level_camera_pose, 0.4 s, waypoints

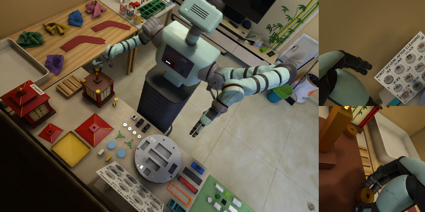R -209 1124 902, 0 100 0, -99 0 -16, 23, tips 12 20 105, 20 55 105, 5 56 105. L 322 680 322, -1 100 0, 60 1 80, 81, tips 13 10 103, 18 -89 104, 3 -90 105. Base. Camera 1320, 19 85 50, 98 -22 0
R448781475500600500401500484023t500500500i500500500m500500500 L580670331499600500560501580081t500500500i500500500m500500500 B500500500

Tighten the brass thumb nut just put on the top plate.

R448781475500600499442500418033t500496500i500507500m500506500 L580670331500600500560501580081
